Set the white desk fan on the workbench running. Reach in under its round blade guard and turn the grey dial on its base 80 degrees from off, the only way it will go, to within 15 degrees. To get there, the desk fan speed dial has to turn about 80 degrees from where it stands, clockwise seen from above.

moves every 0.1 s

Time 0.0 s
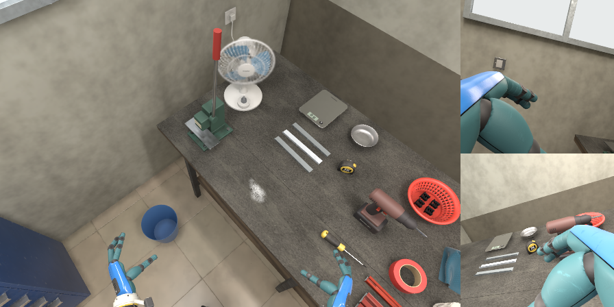C560 R567719281462551577590500544096t515488623i521606624m504606625e623740198 L430720294530544585581534453096t515512623i521394624m504394625e373748203

R500499499 L500499499
R500496499 L500496499
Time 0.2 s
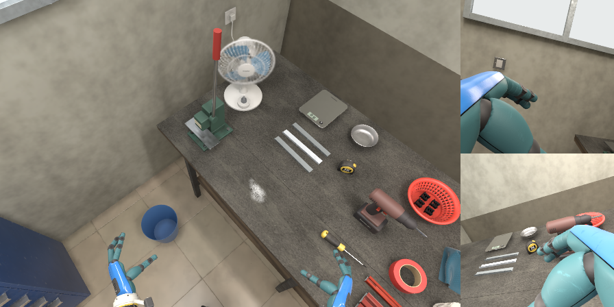C560 R567719281462552577590500544096t515488623i521606624m504606625e623740198 L429720294530544585581534453096t515512623i521394624m504394625e373748203

R500490499e500491500 L500490499e500491500
R500482498e500483499 L500482499e500482499
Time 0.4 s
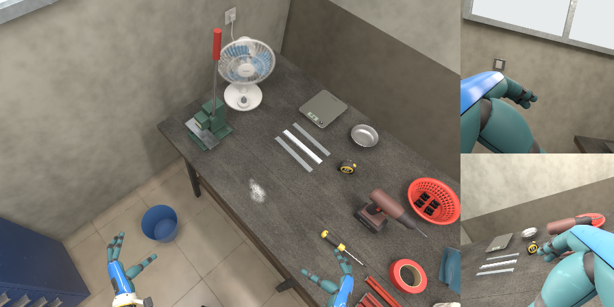C560 R567717281462552577590500544096t515488623i521606624m504606625e623739199 L429718294530544585581534453096t515512623i521394624m504394625e373746203

R500475498e500478500 L500475498e500478502
R500473498e499478502 L500473497e500479506
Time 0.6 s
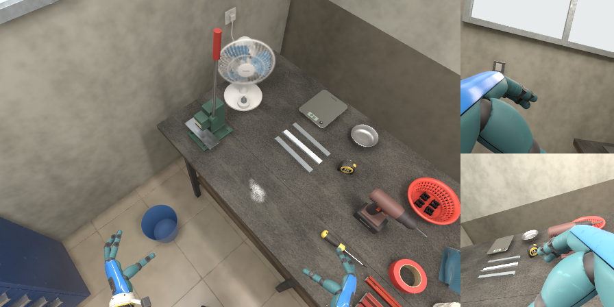C560 R567711281462551577590500544096t515488623i521606624m504606625e623734199 L430712294530544585581534453096t515512623i521394624m504394625e373742204

R500475499e499479502 L500475499e500480505
R500479499e500481500 L500479499e500481501
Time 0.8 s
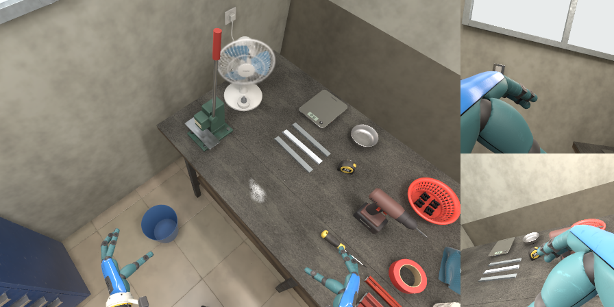C560 R567706281462552577590500544096t515488623i521606624m504606625e623729199 L429707294530544585582534453096t515512623i521394624m504394625e373737205

R500481499e501481500 L501481499e500481499
R500480498e501481500 L501479498e500480499
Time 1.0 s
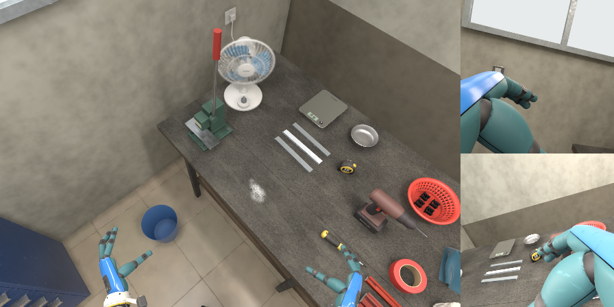C560 R567702281462552577590500544096t515488623i521606624m504606625e623725199 L430703294530544584581534453096t515512623i521394624m504394625e373733205

R501482498e501481499 L500481498e500480497
R501488499e502485497 L500488499e500483493
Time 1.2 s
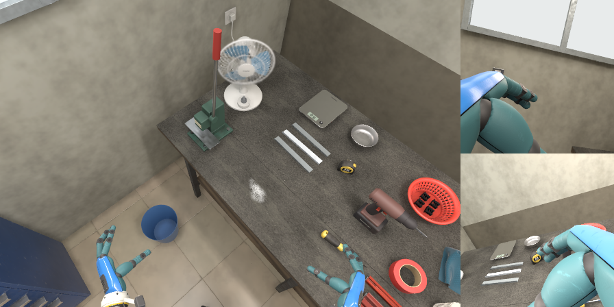C560 R567699281462552577590500544096t515488623i521606624m504606625e623721199 L430700294530544585581534453096t515512623i521394624m504394625e373729204

R500495499
hold
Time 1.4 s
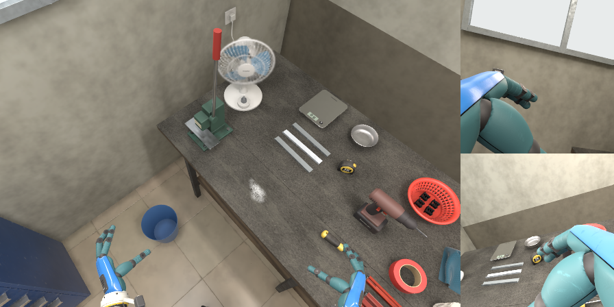C560 R567699281462551577590500544096t515488623i521606624m504606625e623719198 L430699294530544585581534453096t515512623i521394624m504394625e373726203

hold
L500498499
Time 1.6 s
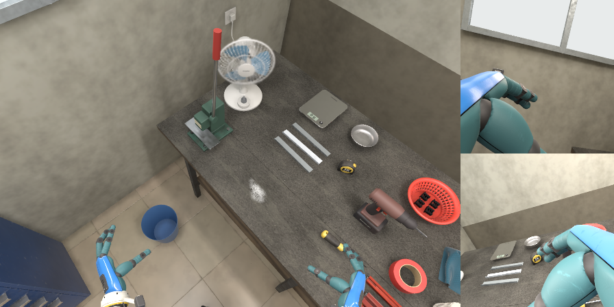C560 R567699281462552577590500544096t515488623i521606624m504606625e623719198 L430699294530544585581534453096t515512623i521394624m504394625e373727203

hold
B502500502
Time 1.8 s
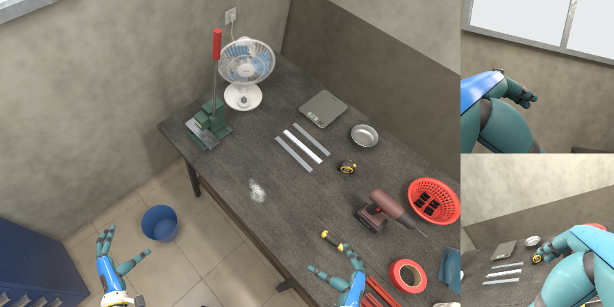C560 R567698281462552577590500544096t515488623i521606624m504606625e623719198 L430699294530544585581534453096t515512623i521394624m504394625e373727203

B508500508
B517501516
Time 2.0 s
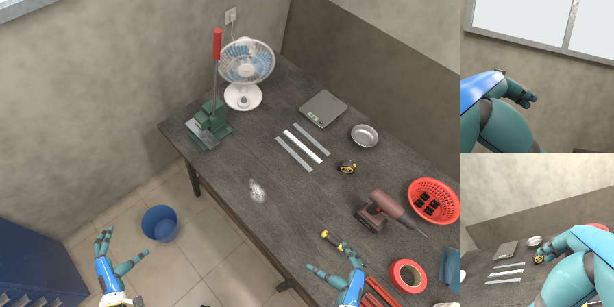C560 R565698283461551576589500546096t515488623i521606624m504606625e623719201 L428699293529544585582535455096t515512623i521394624m504394625e373727203

B526501525
B534501533
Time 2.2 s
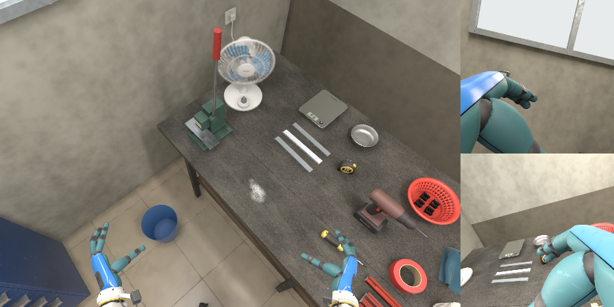C560 R563698289458551575587500548096t515488623i521606624m504606625e623719211 L425699296526544586584535457096t515512623i521394624m504394625e373727204

B542502540
B549503546
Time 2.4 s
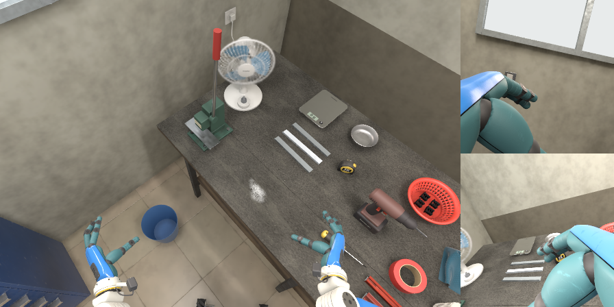C560 R556698307453551571583500555096t515488623i521606624m504606625e622719227 L418699302519544588587534464096t515512623i521394624m504394625e373727205

B555504553
B559504558
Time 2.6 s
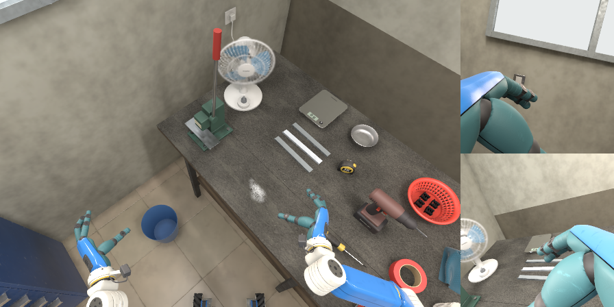C560 R546698324447551567578500562096t515488623i521606624m504606625e619719249 L409699308512544589589535471096t515512623i521394624m504394625e372727207

B563505561
B566505563
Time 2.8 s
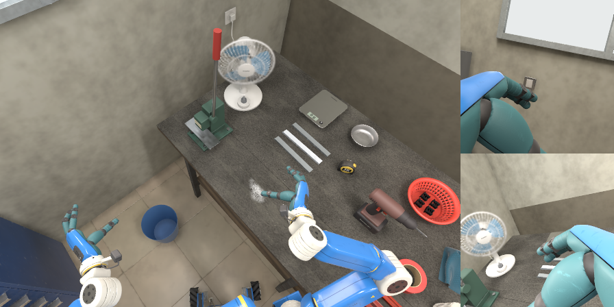C560 R534699342440551562572500569096t515488623i521606624m504606625e614719274 L399699313503544590592535480096t515512623i521394624m504394625e372727209

B568505566
B568505567
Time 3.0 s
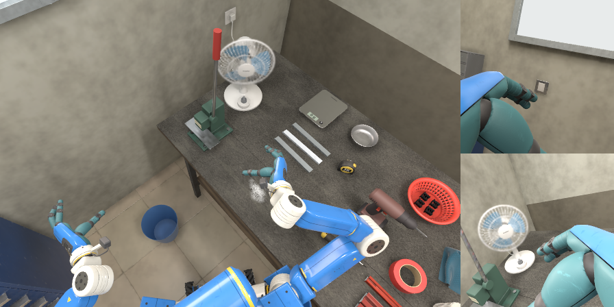C560 R518699361434552555565500576096t515488623i521606624m504606625e605719301 L387699318494544589593534489096t515512623i521394624m504394625e371727211

B568506567
B566506564
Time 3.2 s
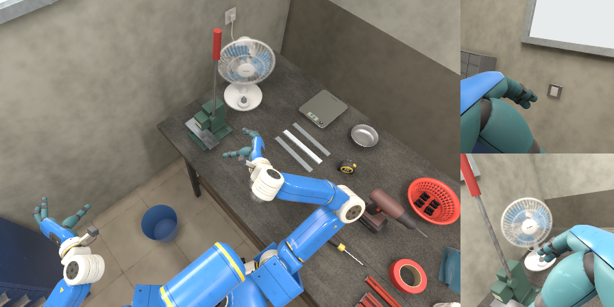C560 R501699377429552548557500582096t515488623i521606624m504606625e593719326 L375699321485544588594534499096t515512623i521394624m504394625e370727213

B564505562
B560504558
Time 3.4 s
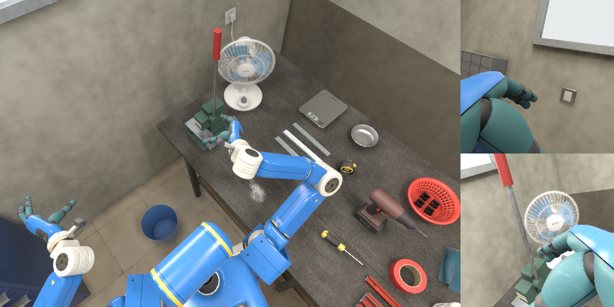C560 R488699387426552543551500586096t515488623i521606624m504606625e580719349 L366699323479544587594534505096t515512623i521394624m504394625e369727215

B554503553
B547503546
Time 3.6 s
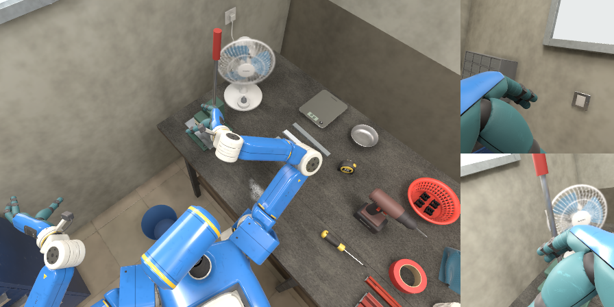C560 R472699399423552537543500590096t515488623i521606624m504606625e567719368 L356700324472544585593534513096t515512623i521394624m504394625e367727216

B541502540
B534502533
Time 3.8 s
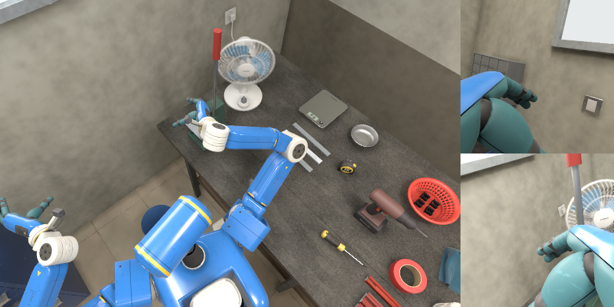C560 R456699407420552531536500593096t515488623i521606624m504606625e556719381 L347699324465544583592534520096t515512623i521394624m504394625e366727217

B525501525
B517501516
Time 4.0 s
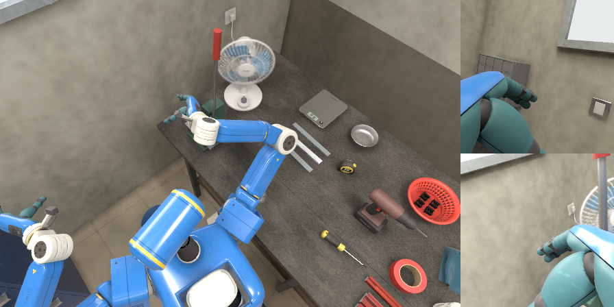C560 R449699410419552528533500594096t515488623i521606624m504606625e549719389 L342700324462544581591534523096t515512623i521394624m504394625e366727218

B508500508
hold
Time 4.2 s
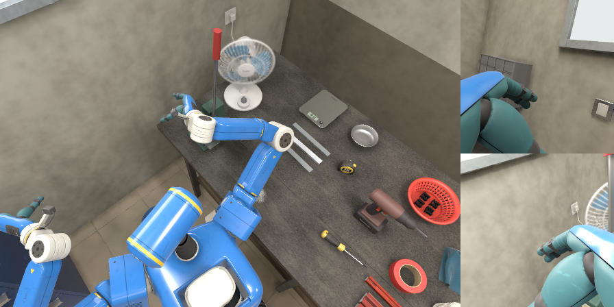C560 R447699411419552527532500595096t515488623i521606624m504606625e546719392 L341700323462544581591534524096t515512623i521394624m504394625e365727218

hold
hold
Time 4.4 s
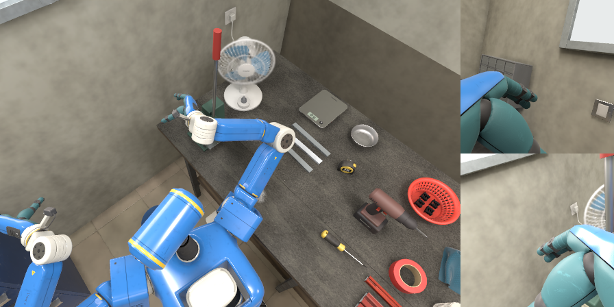C560 R448698410419551528532500595096t515488623i521606624m504606625e546719392 L342699322462544581591534524096t515512623i521394624m504394625e366727218

hold
hold
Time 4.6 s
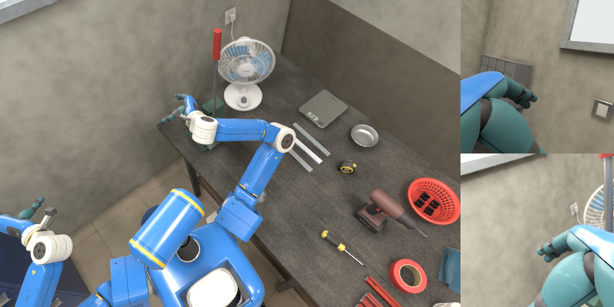C560 R448698410419551528532500595096t515488623i521606624m504606625e546719392 L342699323462544581591534524096t515512623i521394624m504394625e366727218

hold
hold
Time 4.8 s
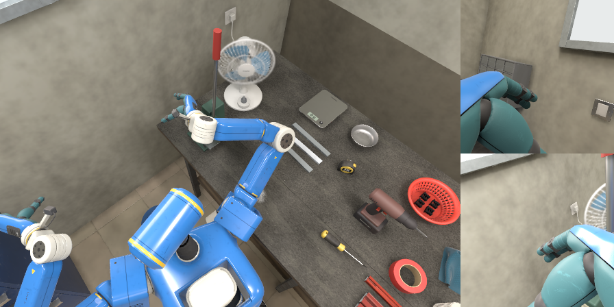C560 R448699411419552528532500595096t515488623i521606624m504606625e546719392 L341699323462544581591534524096t515512623i521394624m504394625e365727218

hold
hold
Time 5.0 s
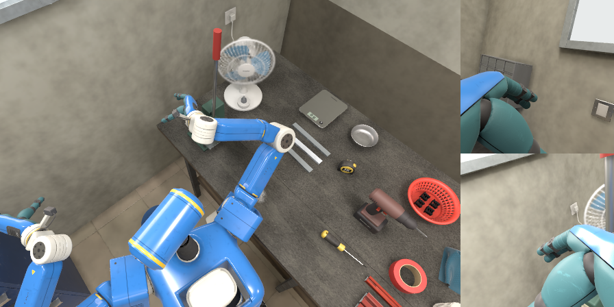C560 R448698410419552528532500595096t515488623i521606624m504606625e546719392 L342699323462544581591534524096t515512623i521394624m504394625e365727218

hold
hold
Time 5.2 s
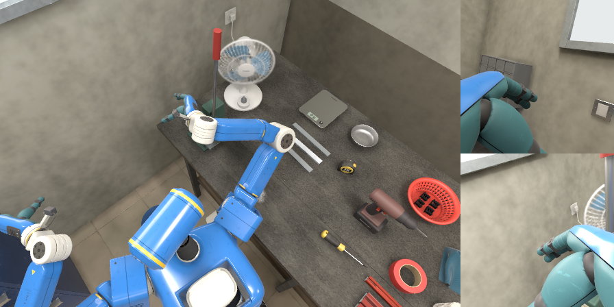C560 R448698410419552528532500595096t515488623i521606624m504606625e546719392 L342699323462544581591534524096t515512623i521394624m504394625e365727218

Ri499500500m500490500
Ri497500500m500466493
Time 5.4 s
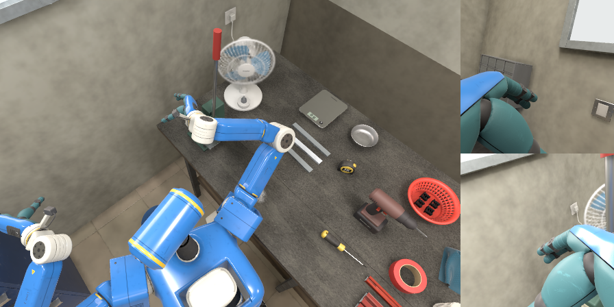C560 R448698410419552528532500595096t515488623i521606624m504599625e546719392 L342699323462544581591534524096t515512623i521394624m504394625e365727218

Ri495500500m501446471
Ri495500500m502452457
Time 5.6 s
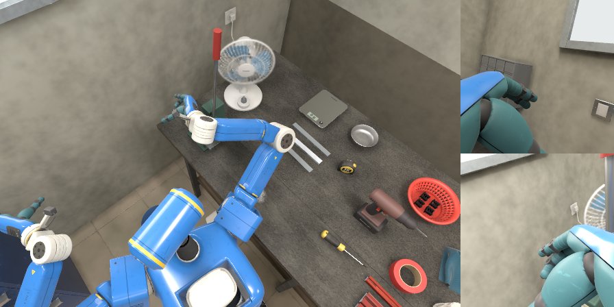C560 R448698410419552528532500595078t515488623i517605624m504558607e546719392 L342699323462544581591534524096t515512623i521394624m504394625e365727218

Rm502475463
hold
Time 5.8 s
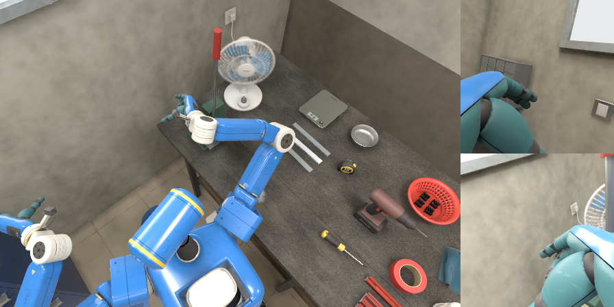C560 R448698410419552528532500595072t515488623i515605624m506544581e546719392 L342699323462544581591534524096t515512623i521394624m504394625e365727218

Rm500498493
Rm500500495
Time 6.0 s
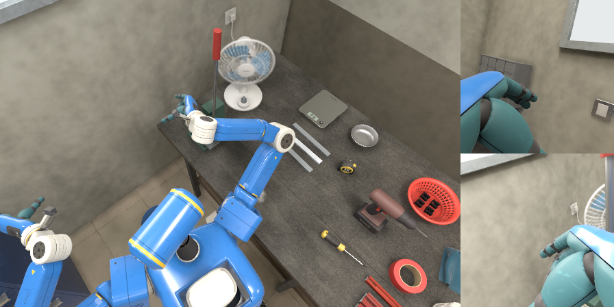C560 R448698410419552528532500595071t515488623i515605624m506543578e546719392 L342699323462544581591534524096t515512623i521394624m504394625e365727218

Rm500500496
hold
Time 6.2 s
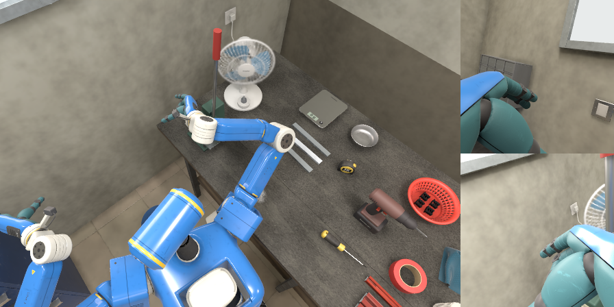C560 R448698410419552528532500595072t515488623i515605624m506544575e546719392 L342699323462544581591534524096t515512623i521394624m504394625e365727218

hold
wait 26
R506502499497502502500t500511502i500483502
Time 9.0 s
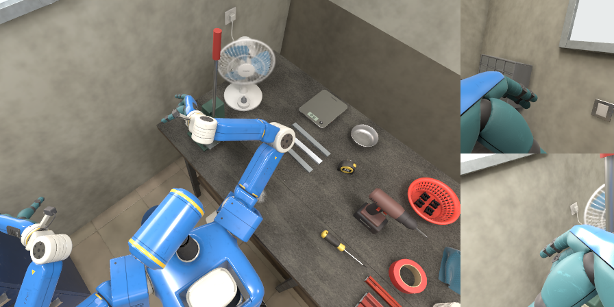C560 R448699410419551528533501595071t515488623i515604624m506544575e546719392 L342699323462544581591534524096t515512623i521394624m504394625e365727218

R511506500494504504500
R517509501490505506500t500514501i500486501
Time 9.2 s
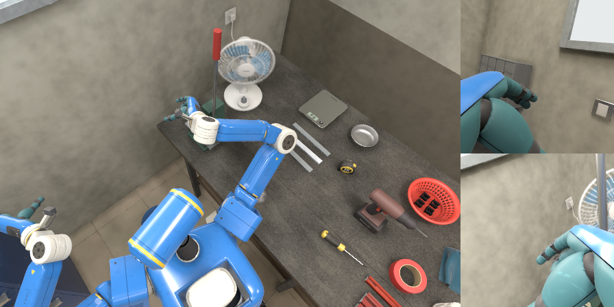C560 R451700411418550528536507593054t515498625i515590626m506544575e548720391 L341699323462544581591534524096t515512623i521394624m504394625e365727218

R521512501487507508500t500510500i500490500
R523514502486508508500t500509499i500492499
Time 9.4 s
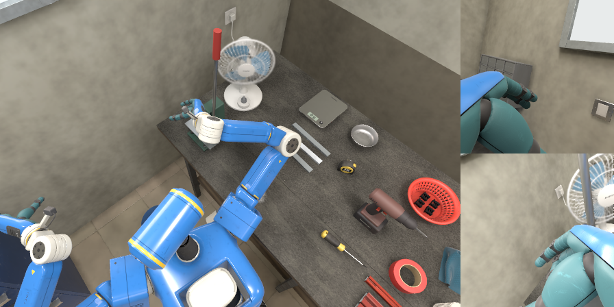C560 R455703411416547527540519590044t515505625i515584626m506544575e552721389 L342699323462544581591534524096t515512623i521394624m504394625e365727218

R523514503486508508500t500509499i500497499
R523514504486508508500t500502500i500497500
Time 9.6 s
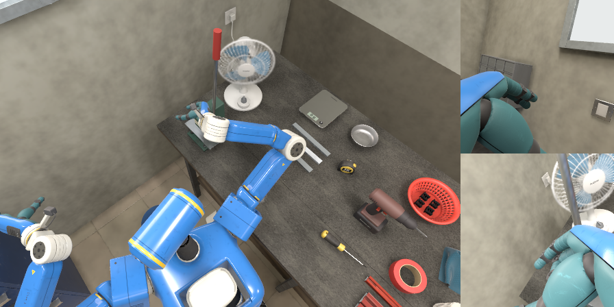C560 R460706412415545527544531585038t515510624i515582625m506544575e556723386 L342699323462544581591534524096t515512623i521394624m504394625e365727218

R523514504486508508500t500515499i501483498m500500497
R524514504486508508500t500505500i500495500m500500499
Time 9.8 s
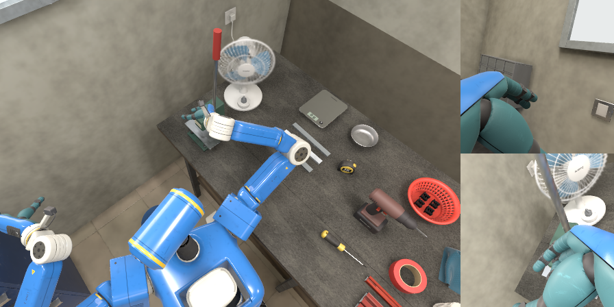C560 R465710413414542528546542578027t515516624i516572624m506544573e561725383 L342699323462544581591534524096t515512623i521394624m504394625e365727218

R524514504486508508500t501517498i501487498m500500498
R524514505486508508500t500496500i500509501m500500502
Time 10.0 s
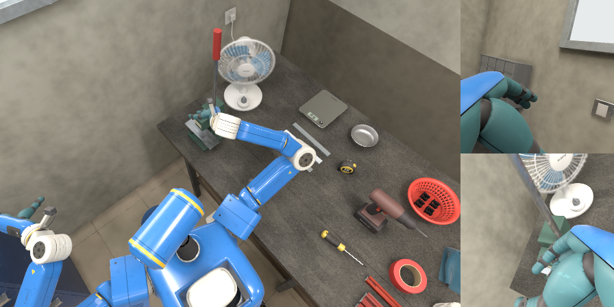C560 R470713414413540529548553570019t516522624i516569624m506544573e565727378 L342699323462544581591534524096t515512623i521394624m504394625e365727218

R523514506486508508500
R523514507486509508500i499510501
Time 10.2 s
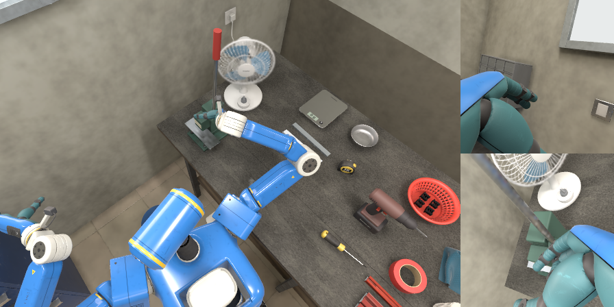C560 R474716416412538530548563561030t515516624i516579625m506543574e569729373 L342699323462544581591534524096t515512623i521394624m504394625e365727218

R523515508486509508500
R523514508486508508500
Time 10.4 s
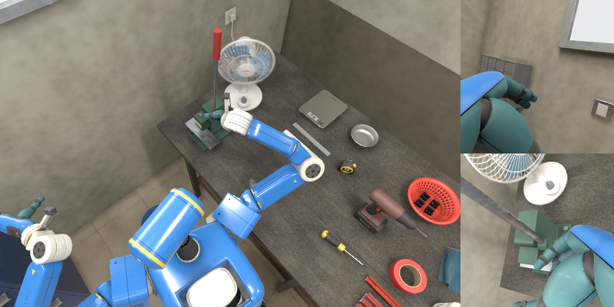C560 R479720418412535532548572551033t515514624i515580625m506544575e573731368 L342699323462544581591534524096t515512623i521394624m504394625e365727218

R523514508486508508500
R522514509486508508500
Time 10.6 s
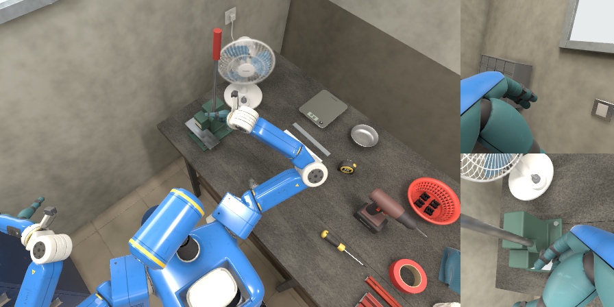C560 R484723420412533534545580540033t515514624i515580625m506544575e575732364 L342699323462544581591534524096t515512623i521394624m504394625e365727218

R522514510486508508500e508507486
R522515510486509508500
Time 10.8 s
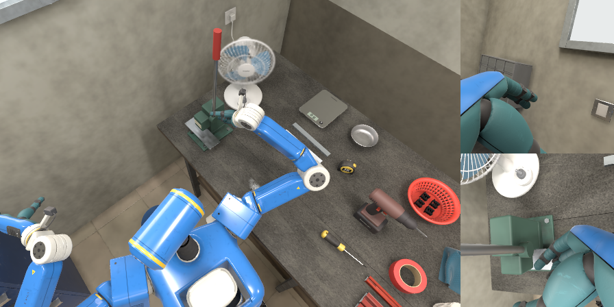C560 R489726422412531536542586528033t515514624i515580625m506544575e577733360 L342699323462544581591534524096t515512623i521394624m504394625e365726218

R521514510486509508500
R521515511486509507500
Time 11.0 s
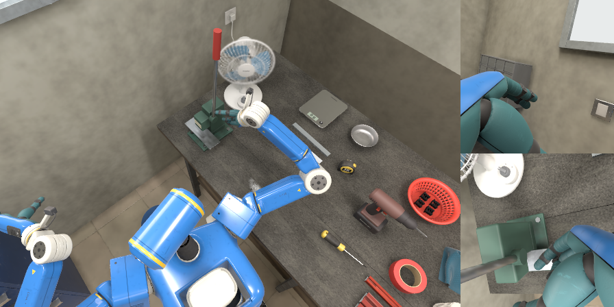C560 R492729424413530538539590519033t515514624i515580625m506544575e578734357 L342699323462544581591534524096t515512623i521394624m504394625e365726218

R521514511486508507500
R520514511486508508500
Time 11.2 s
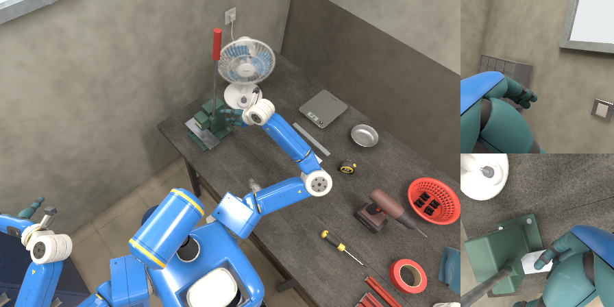C560 R497732427413530540535593507033t515514624i515580625m506544575e579735355 L342699323462544581591534524096t515512623i521394624m504394625e365726218

R520514512486509508500
R519514513486509508500
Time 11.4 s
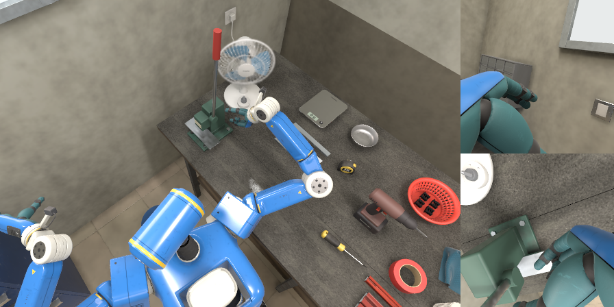C560 R502736430414528543528596492033t515514624i515580625m506544575e580735353 L342699323462544581591534524096t515512623i521394624m504394625e365726218

R519514513486509508500
R518514513486509508500
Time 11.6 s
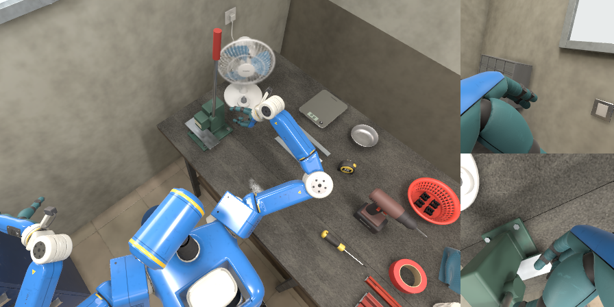C560 R505738433415528545522596483033t515514624i515580625m506544575e580735352 L342699323462544581591534524096t515512623i521394624m504394625e365726218

R518514514487509507500
R517514515487509507500
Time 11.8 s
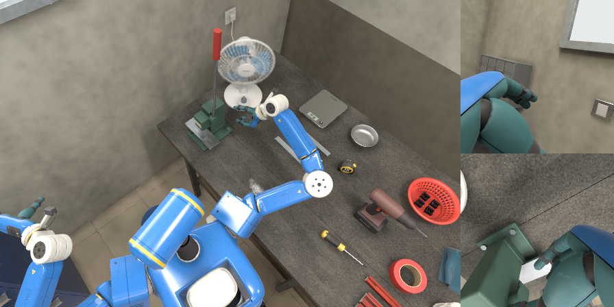C560 R510743437417528549513594469033t515514624i515580625m506544575e580735352 L342699323462544581591534524096t515512623i521394624m504394625e365726218

R516514515486509508500
R516514515486508508500
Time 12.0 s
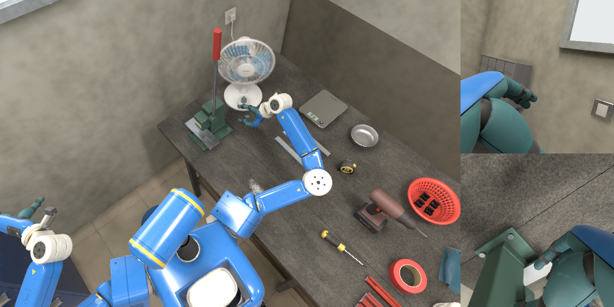C560 R514746440419528551505591459033t515514624i515580625m506544575e580734353 L342699323462544581591534524096t515512623i521394624m504394625e365726218

R516514515487508508500
R515513515487509508500
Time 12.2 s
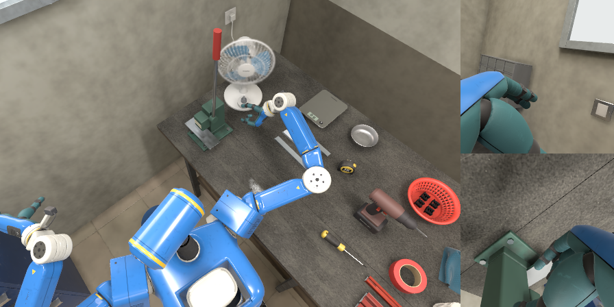C560 R517749444420528553497586450033t515514624i515580625m506544575e579734355 L342699323462544581591534524096t515512623i521394624m504394625e365726218

R514513516486510508500
R512513516486509508500
